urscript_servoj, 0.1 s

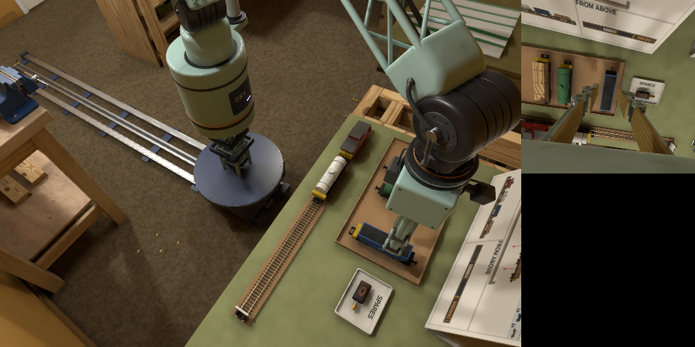R joints 24 43 76 0 61 -27, 855 -372 99, -1 0 -100, 4 -100 0, 50. Torso joints 154. Camera 849 -725 760, -39 41 -82, 82 56 -11
servoj([0.4239, 0.7497, 1.3307, 0.0005, 1.0701, -0.4666])
rq_move(183)
set_torso([0.154])

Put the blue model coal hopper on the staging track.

servoj([0.4243, 0.7498, 1.3344, -0.0007, 1.0554, -0.4480])
